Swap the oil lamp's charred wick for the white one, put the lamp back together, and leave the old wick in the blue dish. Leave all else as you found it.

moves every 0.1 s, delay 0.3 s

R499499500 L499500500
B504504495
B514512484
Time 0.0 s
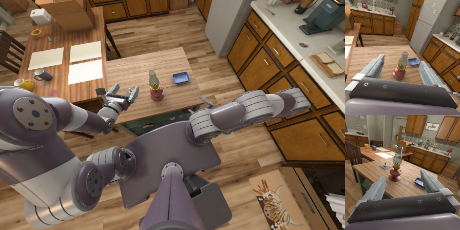C569 R538663332428511568560462570094e607593298 L446622335518529594598496483094e443540261

B525522471
B531527465
R493500503 B529525467
B520516478
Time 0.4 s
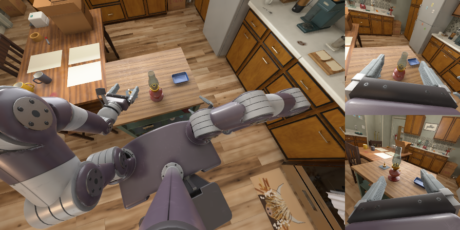C569 R536662333428510568561462570094e603593300 L445622335517529594598497483094e439540262

hold
hold
hold
hold
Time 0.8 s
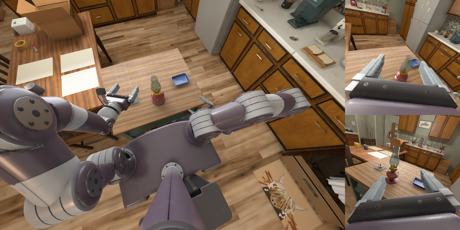C569 R539663331428512568560461570094e611593296 L448623334518529594598495483094e447540259

hold
hold
hold
hold
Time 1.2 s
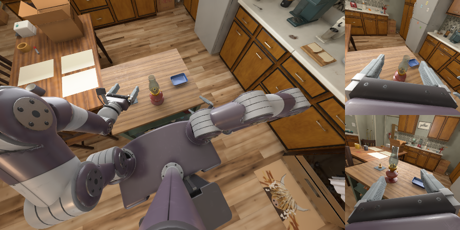C569 R537663332428511568561462570094e605593298 L446622335517529594598496483094e441540261

hold
hold
hold
Re503502501
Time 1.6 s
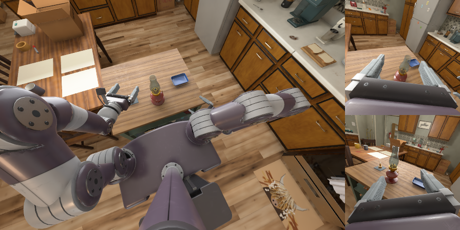C569 R538663332428511568561462570094e606593298 L447622335518529594598496483094e443540261

Re509503503
hold
hold
Re510504503
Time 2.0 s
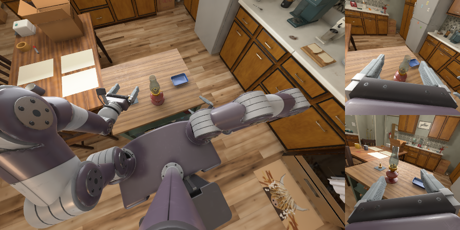C569 R538663332428511568560462570094e608594298 L447623335518529594598496483094e443540261

hold
R500501500499500498470 L499501502499501500494
R505508503498501494500 L502507508497504502500
R510516505496502490500 L505513515494508504500
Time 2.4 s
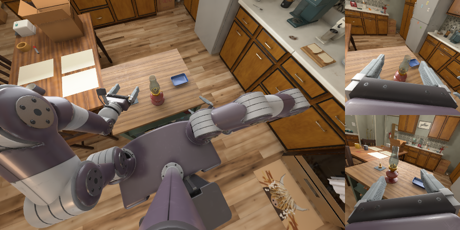C569 R538663332428511568560462570094e608595298 L447623335518529594598496483094e442540261

R514522507493503486500 L508519521491512505500
R517525508492503483500 L509521523490514505500
R519525507492503482500 L509522523489514506500
R520524505491503483500 L508522521489514506500
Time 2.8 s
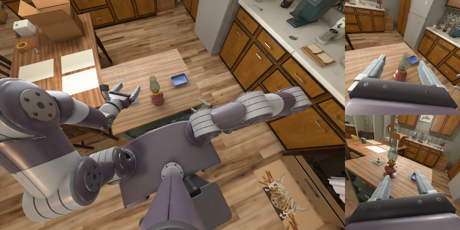C569 R542669334432524569557458571064e607592300 L449628341526537589596499473088e441541267

R521524502490502483500 L509521520489515506500
R522523501490502483500 L509521520490514506500
R523521500490502483500 L510524523491511505500
R523519498490501484500 L511527526494507503500
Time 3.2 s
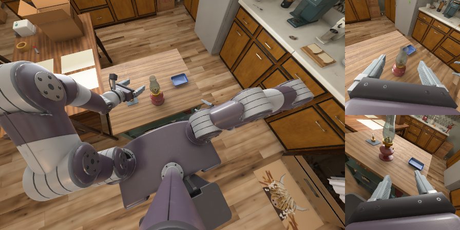C569 R551680336443548567549454574064e604586303 L453637350539553575588501453088e438544278

R524518495489501484500 L514529529
R526516493487501484500 L515529528
R525514492487501485500 L512522521500500500500
R524511491487500485500 L507514512
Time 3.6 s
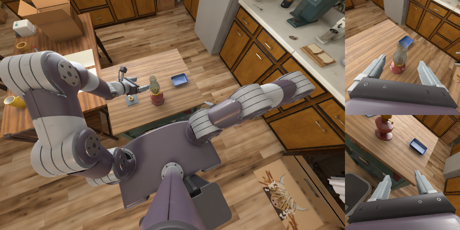C569 R561689336458569560539454580064e601582307 L458649361545562565582500443088e439552291

R524508488486500486500 L503506505
R524506486485501487500
R522504485484501488500
R520500484483501489500
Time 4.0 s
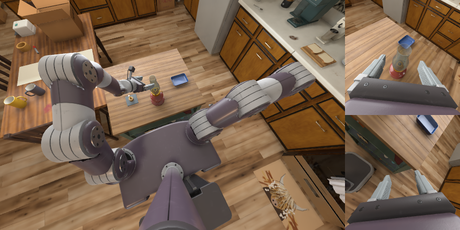C569 R572694333475586545531463588064e596575310 L462656368545562564582500443088e440559298

R517496483483501491500
R512493482482502492500
R507488481481503494500
R500485483482503497500
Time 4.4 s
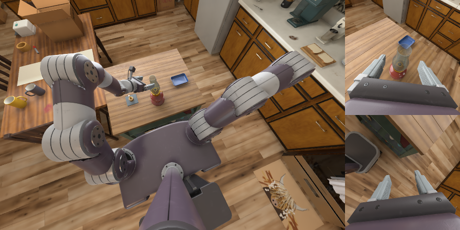C569 R580695327490596524528479594064e589569314 L462656368545562565582500443088e440559298

R494486488487503501500
R490488493491503503500
R490489496493503503500
R492490495493503502500
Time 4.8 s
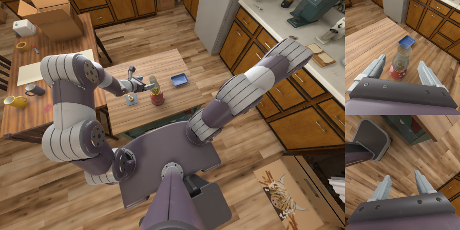C569 R582689321495600502531500595064e582562317 L462656368545562565582500443088e441559298

R489489495494503503500
R476482501495504508500
R463475508496506513500
R458471517498507518500
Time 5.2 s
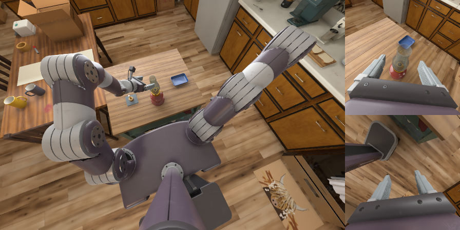C569 R578685319491599492535511593064e581558322 L462656368545562565582500443088e440559298

R451469523499508524500
R446468528499507527500
R453468531501505524500e452492468 Le503508483
R462468535504504521500
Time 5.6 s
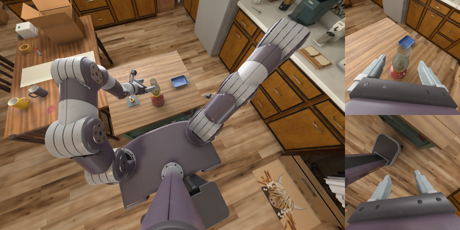C569 R562684325476597497541513590064e578558328 L462665368545562565582500443088e440566302

R464467536506503521500
R469465538507503519500
R471466540508503517500e476489489 Le501504495
R473466539511503515500e474490481
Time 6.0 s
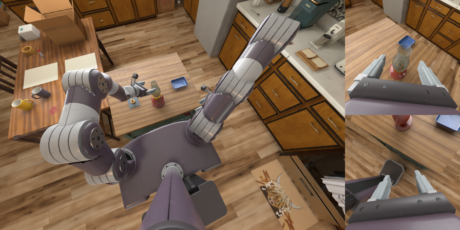C569 R544678338453588512544512589064e573558332 L462671368545561565582500443088e441573300

R476467535513503514500e472494474
R475475532512502512500e472503476
R474489531510501510500e471514484 Le500498502
R473510528505501508500e473528495
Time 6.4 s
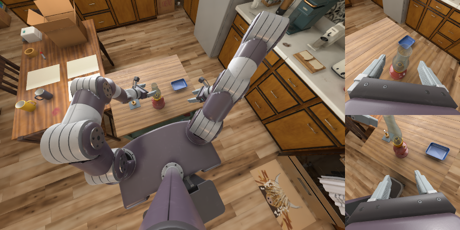C569 R532667353440574530548504588064e567555333 L462675367545562565582500443088e441577297

R472530524501500505500e465544481 Le500498503
R472541519e469548493
R469545516e471549505 Le499499502
R471542515e476545513
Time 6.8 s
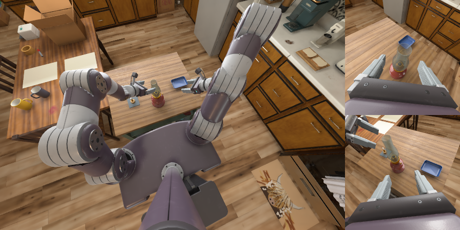C569 R521661364435565539550498587064e558554336 L462665368544562565582500443088e441567297

R476537514e480539513
R482529511e484530510
R488518507e489520505
R494508503e494510500
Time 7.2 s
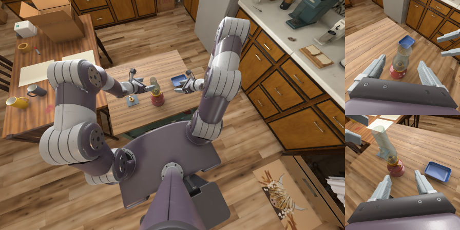C569 R509673371434564538549499587064e548566344 L463658368545562565582500443088e441561297

hold
Re499501495 Le498497508
Re499501493
Re499502491
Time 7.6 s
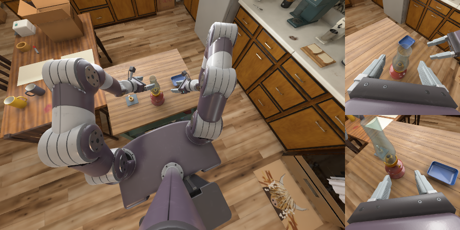C569 R506677373433564537549500587064e545570347 L463656368545562565582500443088e441560296

Re499501490
Re499501490
Re498501490
Re498501491
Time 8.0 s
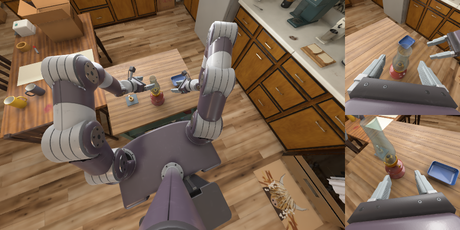C569 R506677373433564537549500587064e545570347 L463657368545562565582500443088e441559297

Re498501490 L499499498
R499499498e498500490 L499498498
R499498498e498500490 L499498498
Re498500490
Re498500490
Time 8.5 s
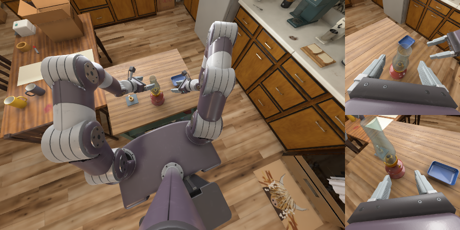C569 R506677373433564537549500587064e545570348 L462656367545562565582500443088e441559297

Re498500490
Re498500490
Re498500490
Re498500490
R500499499
hold
L503502502500500500482
L511508512
L517514521
L518518523
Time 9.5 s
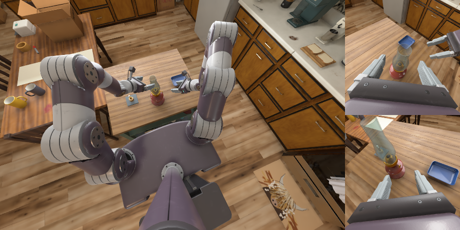C569 R506677373433564537549500587064e545570348 L463657368545562565582500443087e441559298

L515517520
R499499498 L511514515501500500500
L508510510
hold
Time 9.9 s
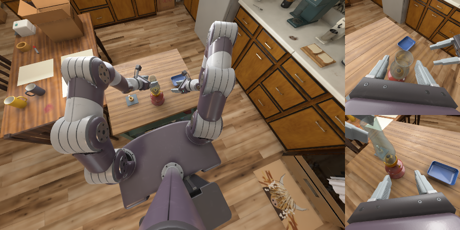C569 R506677373433564537549500587064e545570347 L470664377545562564582500443070e445567305

hold
hold
L499499499500500500475
hold
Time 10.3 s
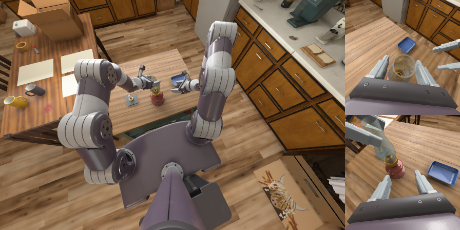C569 R506677372433564537549500587064e545570348 L472666380545562565582500443070e447571307

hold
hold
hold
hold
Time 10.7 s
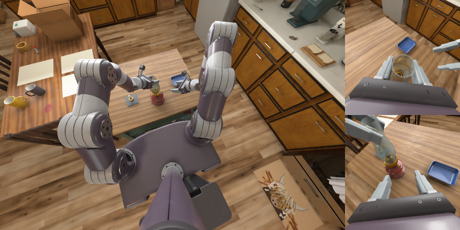C569 R506677373433564537549500587064e545570348 L472666380545562565582500443050e447571307

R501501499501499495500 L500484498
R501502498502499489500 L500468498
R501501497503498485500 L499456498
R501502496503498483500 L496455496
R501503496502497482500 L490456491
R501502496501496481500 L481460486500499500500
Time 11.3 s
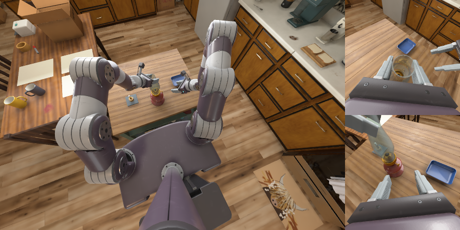C569 R506678372439570538548494588064e541567346 L472658380545562565582500443050e447563302

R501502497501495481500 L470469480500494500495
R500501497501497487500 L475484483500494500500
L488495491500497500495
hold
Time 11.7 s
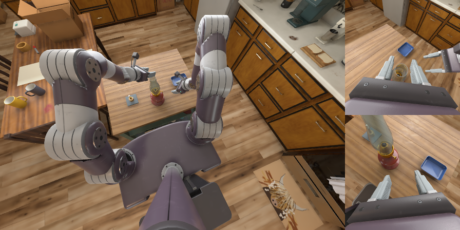C569 R507679372457582538539479590064e531561342 L466641376544561566583500444044e444550292

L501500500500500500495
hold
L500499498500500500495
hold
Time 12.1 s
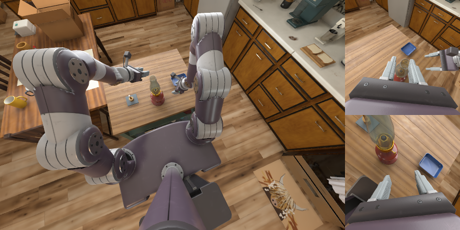C569 R507679372463585538536476590064e530561342 L462639373541561568586500448030e443549290

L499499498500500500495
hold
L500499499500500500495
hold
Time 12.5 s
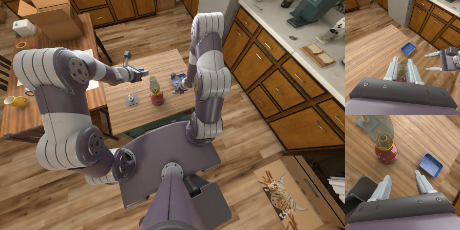C569 R507679371463585538536476590064e530561341 L462639373541561568586500448020e443549290

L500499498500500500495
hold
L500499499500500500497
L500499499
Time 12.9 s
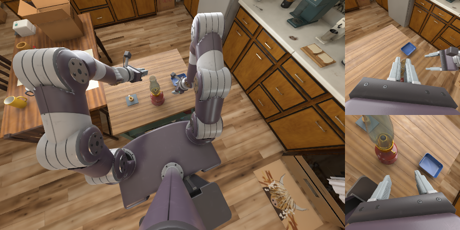C569 R507679371463585538536476590064e530561341 L462639373541562568586500448009e443549290

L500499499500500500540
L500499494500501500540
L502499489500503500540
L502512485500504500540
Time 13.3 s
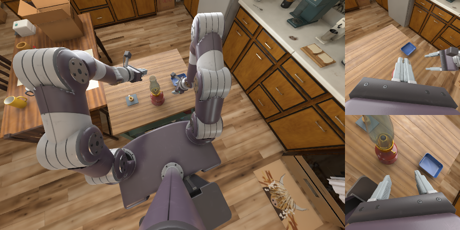C569 R507679371463585538536476590064e530561341 L462639373541562567586500448003e443549290

L502532485500504500540
L502538488500503499514
L501531494
L500517497
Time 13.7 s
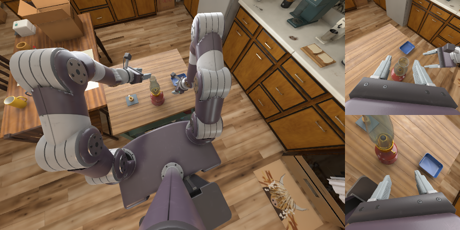C569 R507679372463585538536476590064e530561342 L462642369543562566583500445084e442551292

hold
hold
hold
L505506506
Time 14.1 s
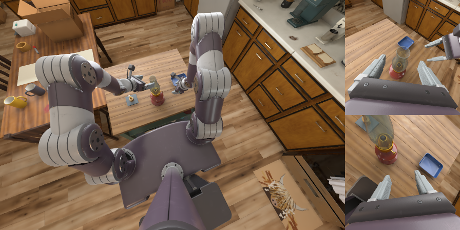C569 R507679371463585537536476590064e530561341 L463654367545562565582499443088e442557295

L510514514501500501482
L513519519
L514519519
L513516517500500500500
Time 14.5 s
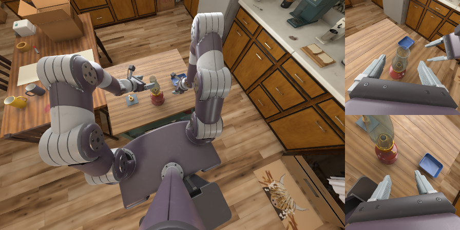C569 R507679372463585538536476590064e530561342 L464656369545562565582500443088e443560299

L510512513
L507509510
L506507507
L504504504
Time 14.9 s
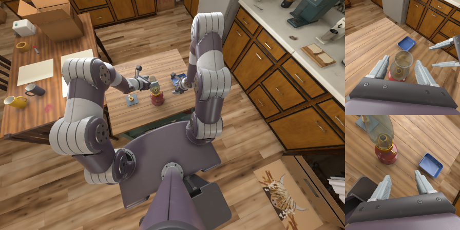C569 R507679371463585538536476590064e530561341 L470663377545562565582500443070e446568304

hold
hold
L499498498500500500475
hold
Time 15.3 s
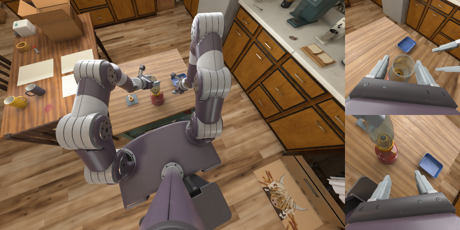C569 R507679371463585538536476590064e530561341 L472667380545562565582500443070e447571306

L499499499
hold
hold
hold
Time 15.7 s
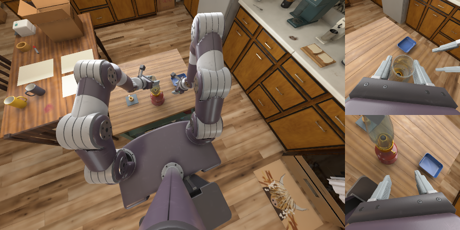C569 R507679371463585538536476590064e530561341 L472666380544562565582500443050e447571306

L500484499
R499499499500500499500 L499468499
R499499498500498495500 L499456498
R499500497500497491500 L497453495
R499501497500496486500 L490454491
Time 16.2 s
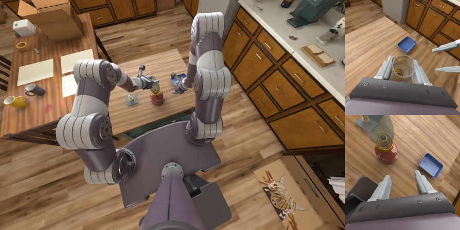C569 R507679371463585537536476590064e530561341 L472662380544562565582500443050e447566304

R498501497499495483500 L481459486501499499500
R496502497496495482500 L469469480501494499500
R494503496494497484500 L460479474500489500500
R490503495491499489500 L457490472500488500500
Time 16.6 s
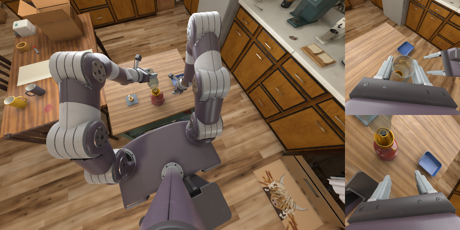C569 R507680371475590536528471592064e523559338 L469644378544562565582501443050e445553294

R487502496489502494500 L460498474500489500500
R487503497488504498500 L461503474500489500500
R485505497488505504500e496507506 L459505473499489500500e493498491
R482505498490506509500 L457507472499489500500
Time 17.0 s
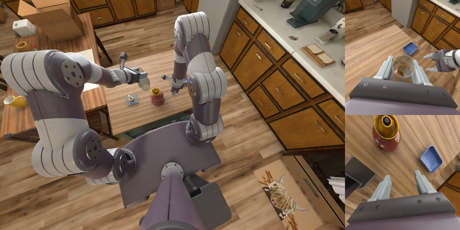C569 R504681370492596525519476595064e515559337 L454637368535561571589500455050e441546284

R479503500492507513500 L454508469500489500500
R481501500493507515500 L452507467500488500500
R482501501495507517500 L450509466500487500500
R482501503498507517500 L450510467500486500500
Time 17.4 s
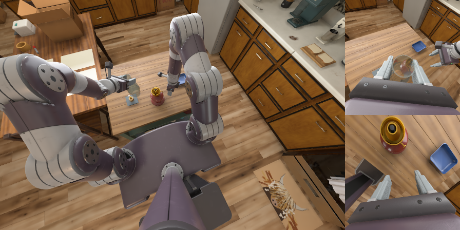C569 R497683369486598510527494596064e515562338 L436639356524561575595500470050e435545277

R482502504500507517500 L453511469500486500500
R482502504502507518500 L457512472500488500500
R482501505504507517500 L468514478499492500500
R482501506507507516500 L480512485
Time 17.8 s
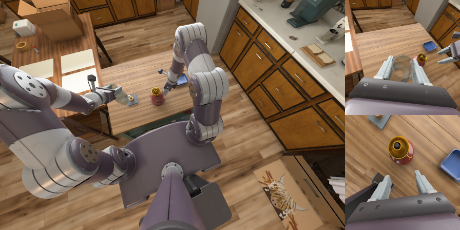C569 R488684370465593506536508593064e519568337 L416643343510561579599500487050e427546272

R481502506509507515500 L491507493
R481502507511507514500 L497502497
R483501507513506512500
R487501505513504509500
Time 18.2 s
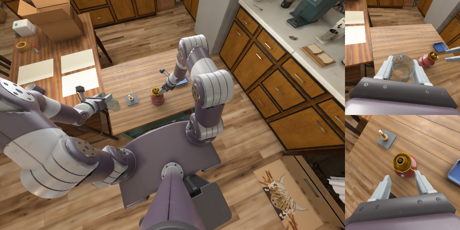C569 R480685372444581516542511590064e521576333 L404649335503561579600499496050e421549271

R492501503510503506500
R495500502507502504500
R498500500
R500500499
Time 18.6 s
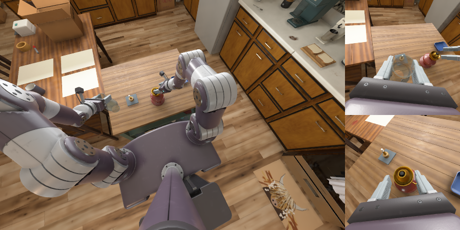C569 R472685375434567533547503588064e521584328 L404649335503561579600500496050e421549271

hold
hold
hold
hold
L501499499
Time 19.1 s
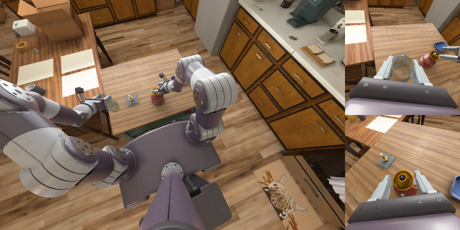C569 R471686376433564537548501587064e520585327 L404649335503561579600499496050e421549271

R502500499 L502499499
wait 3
R493507501501501500494
R487514504
R489517503
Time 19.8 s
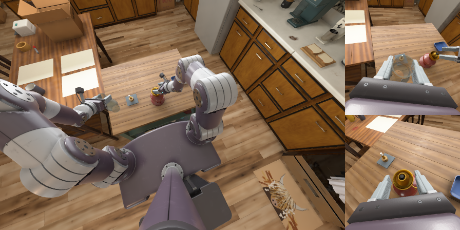C569 R472686376433564537548501587064e521585327 L404649335503561579600499496050e421549271

R495514502
R498509500
hold
R501499498
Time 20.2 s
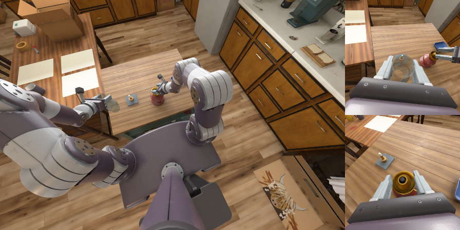C569 R468692377433564538549500587058e518592329 L404649335503561579600499496050e421549271

R501499499500500500481
R501499499
hold
hold
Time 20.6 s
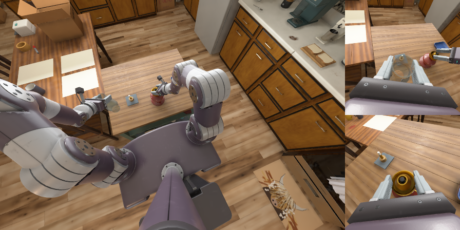C569 R467693377433564538549500587058e517593329 L404649335503561579600499496050e421549271

hold
hold
R500484499
R501469499
R502460499
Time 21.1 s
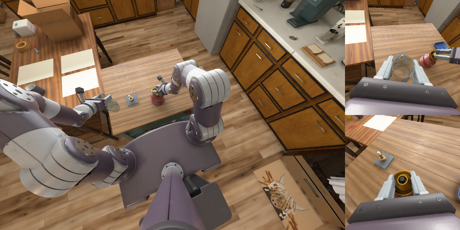C569 R467693377433564538549500587043e517593329 L404649335503561579600499496050e421549271

R507460500
R521475504500503500500
R537496507500507500500
R545516509500509500500
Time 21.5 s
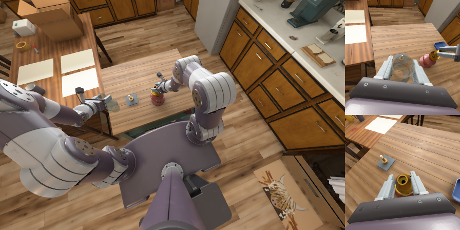C569 R468681377433564538549500587043e519580325 L404649335503561579600499496050e421549271

R545528509500509500500
R543535509500510500500e518525519
R541538508500510500500
R537542507500508500500
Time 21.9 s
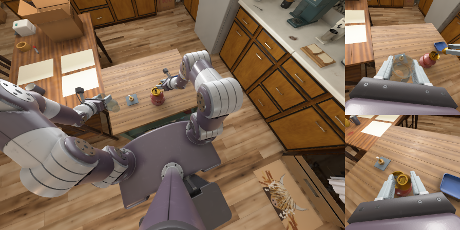C569 R482681381437564544557500582043e527583327 L404649335503561579600499496050e421549271

R532545505501506499500
R522549503501504499500
R513550501
R506545500
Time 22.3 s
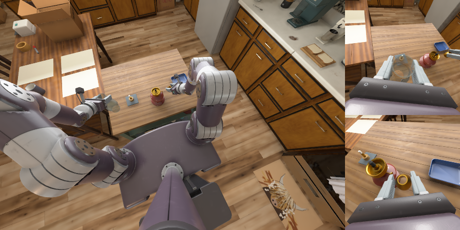C569 R498699384442564550566501575043e535598334 L404649335503561579600499496050e421549271

R502536499
R500526499
R500517499
R501508499
